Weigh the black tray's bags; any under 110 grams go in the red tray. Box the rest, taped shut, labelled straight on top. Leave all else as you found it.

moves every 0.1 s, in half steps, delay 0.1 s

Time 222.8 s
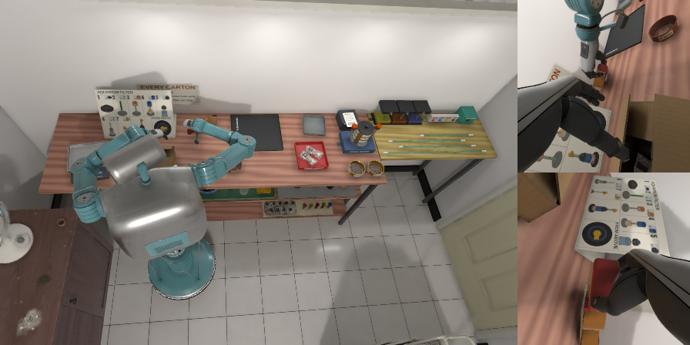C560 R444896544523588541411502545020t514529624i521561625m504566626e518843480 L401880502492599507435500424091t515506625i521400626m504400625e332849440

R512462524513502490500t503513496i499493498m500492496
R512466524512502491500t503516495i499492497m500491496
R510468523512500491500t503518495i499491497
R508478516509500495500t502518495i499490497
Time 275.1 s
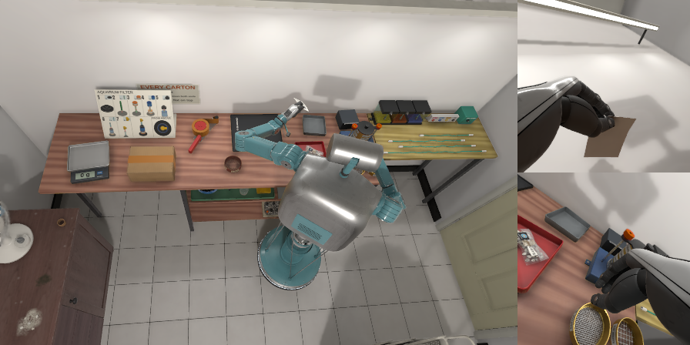C560 R674893510492600501509500600012t515533624i521560625m504561626e710870426 L594871573568534565475594476000t516459623i521449625m505449623e510849490

B469538548
B475531539
B483522528
B491512516
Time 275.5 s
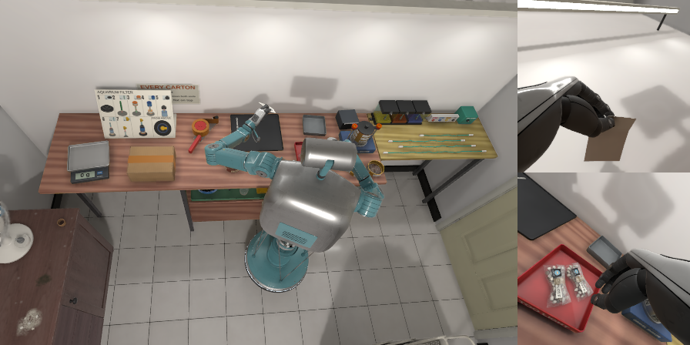C560 R636893514492600499494500600012t515533624i521560625m504561626e685870436 L547871563557534575479594473000t516460623i521449625m505449623e478849469

B497506507
R506502502 B498509509
B496520519
B492533532
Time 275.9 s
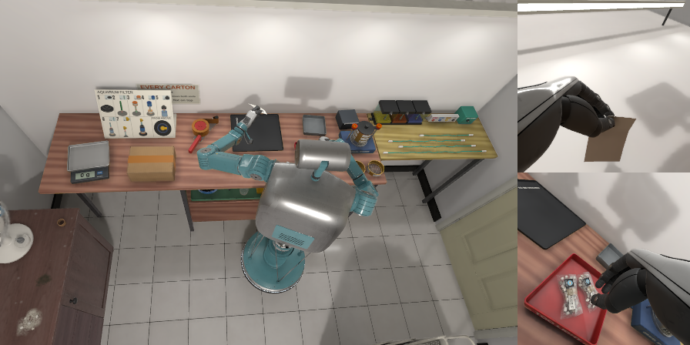C560 R628893515491600499490500600012t515533624i521560625m504561626e678870439 L537871561554534577480594472000t516460623i521449625m505449623e470849463

B489544542
B487552550
B485557555
B484559558
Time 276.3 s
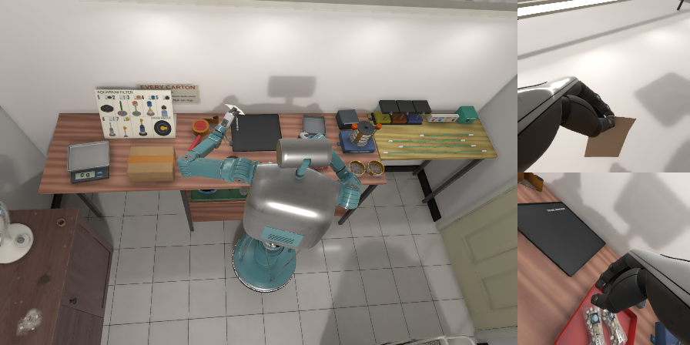C560 R594893520492600498478500598012t515533624i521560625m504561626e655870451 L499871555544534583484594470000t516460623i521449625m505449623e445849450

B485559557
B486556554
B487550549
B489541542
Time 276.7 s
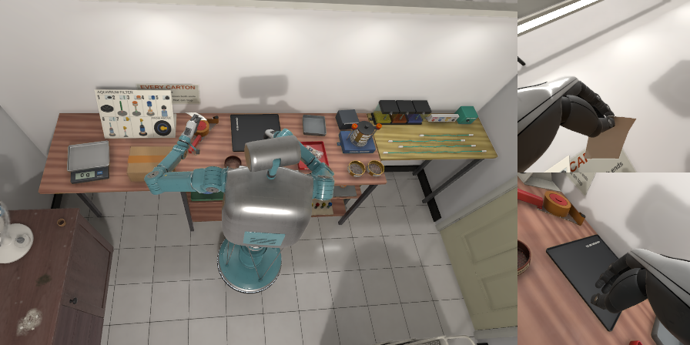C560 R547893521492600497461500592012t515533624i521560625m504561626e619870463 L447871538529534589490594467000t516460623i521449625m505449623e412849425

B492531532
B495520520
B498509509
B501507506
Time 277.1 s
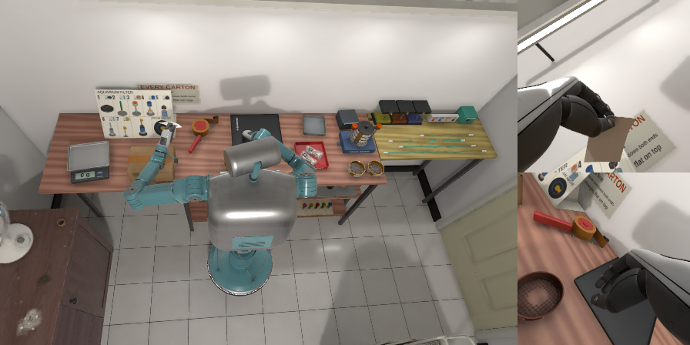C560 R519893517493600496452500588012t515533624i521560625m504561626e597870467 L418871523520534592493594467000t516460623i521449625m505449623e396849408

B504515515
B506528527
B508541539
B509551547
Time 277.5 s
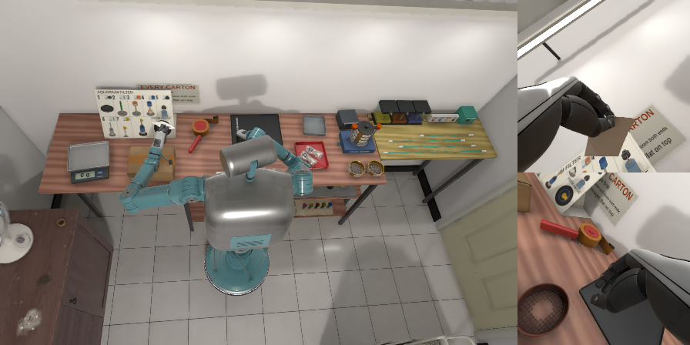C560 R512893517492600496449500586012t515533624i521560625m504561626e587870471 L411870521516534593494594466000t516460623i521449625m505449623e389850402

B509557553
B509559557
B510560558
B510558555
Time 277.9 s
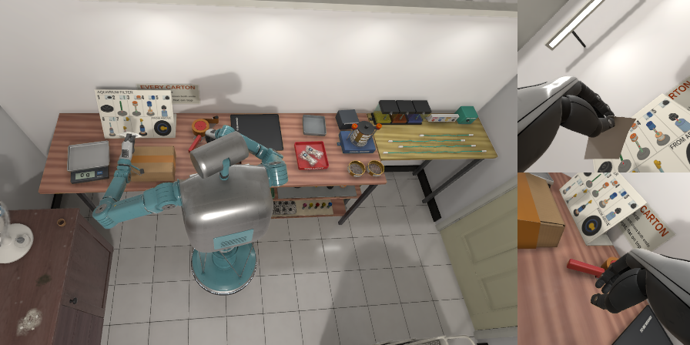C560 R464893514493600494435500576012t515533624i521560625m504561626e550870482 L364871500500534594500594466000t516460623i521449625m505449623e366849382

B509553551
B507545544
B506535534
B504524523
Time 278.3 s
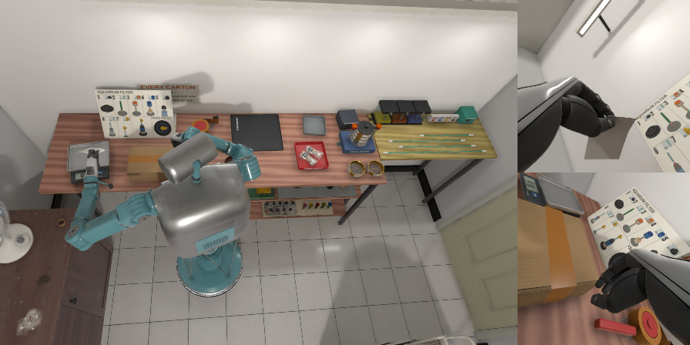C560 R422893504495600494423500564012t515533624i521560625m504561626e513870486 L325871474485534593506594466000t516460623i521449625m505449623e347849358

B502512512
hold
hold
hold
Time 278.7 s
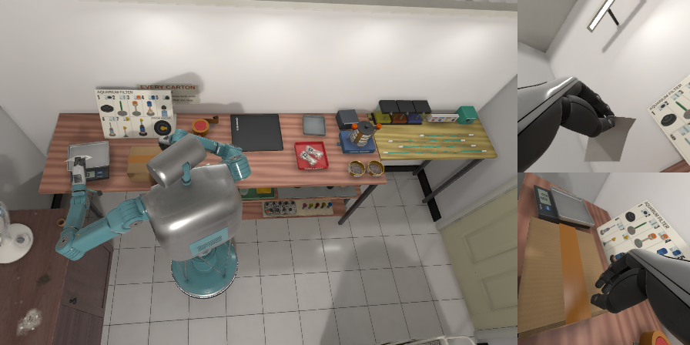C560 R411893500495600493420500561012t515533624i521560625m504561626e502870486 L316871465481534592507594467000t516460623i521449625m505449623e342849350

hold
hold
hold
hold
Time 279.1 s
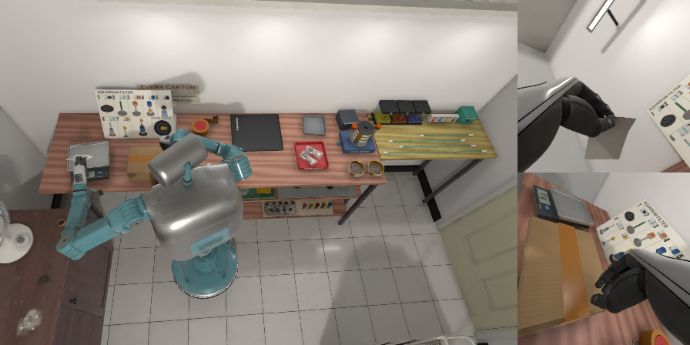C560 R411893500495600493421500561012t515533624i521560625m504561626e502870486 L316871465481534592507594467000t516460623i521449625m505449623e342849350

L518502506498508496500
L539502515499518492500
L556504523497528488500
L568504527495534486500
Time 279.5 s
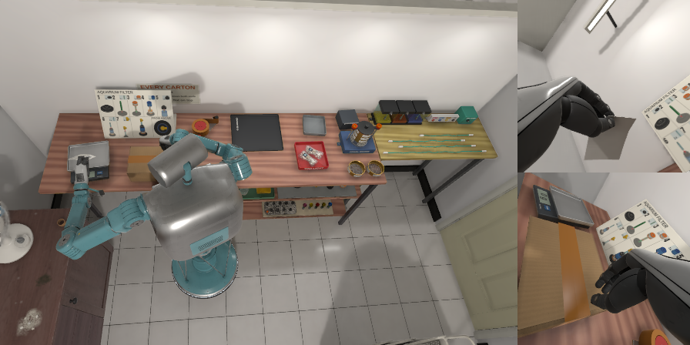C560 R411893500495600493421500561012t515533624i521560625m504561626e502870486 L320871467487535593508594466000t516460623i521449625m505449623e342849351

L574504529495536484500
L575506531495536484500
L572506531495536484500
L572506531497536485500
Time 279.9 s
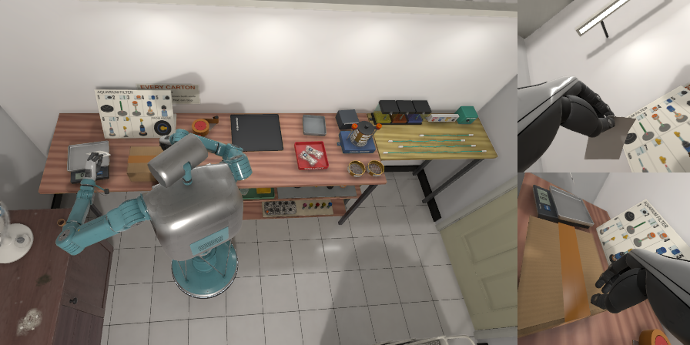C560 R411893500495600493421500561012t515533624i521560625m504561626e502870486 L336872473515538591509591461000t516460623i521449625m505449623e340849356

L574506532497536485500
L574506532495536484500
L574506532495536484500
L574506532495536484500
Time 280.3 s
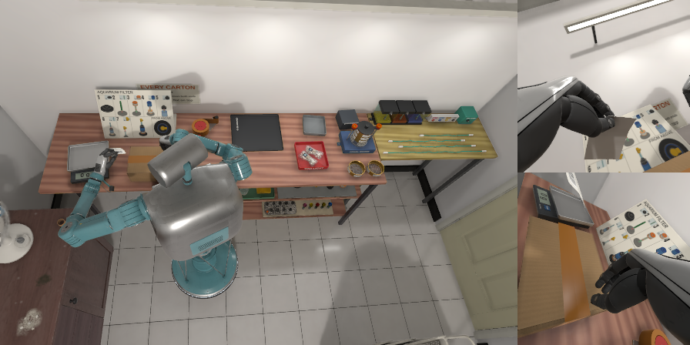C560 R411893500495600493421500561012t515533624i521560625m504561626e502870486 L353874480542537583508589456000t516460623i521449625m505449623e339851366

L574506532494534485500
L574506532494534485500
L575508533495536484500
L573508534497534485500
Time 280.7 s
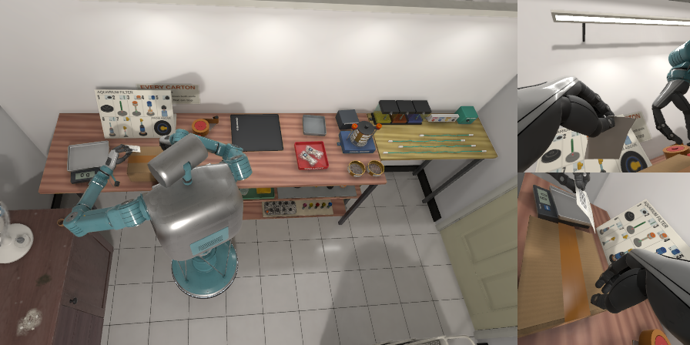C560 R411893500495600493421500561012t515533624i521560625m504561626e502870486 L370875486566534568507587450000t516460623i521449625m505449623e340854379

L562506528497528488500
L545504520497522490500
L524502511
L508500503498504499500
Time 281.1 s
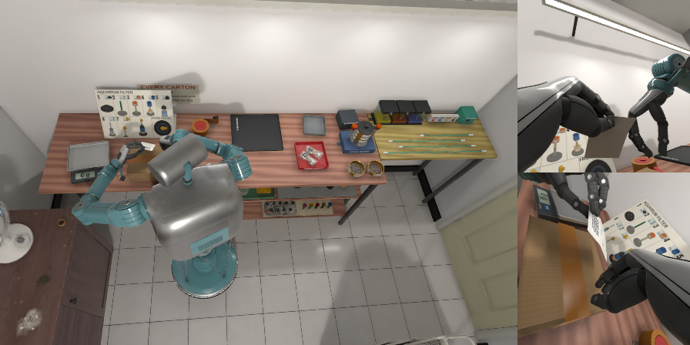C560 R411893500495600493421500561012t515533624i521560625m504561626e502870486 L383876491581528551504585447000t516460623i521449625m505449623e344857392

hold
hold
hold
hold
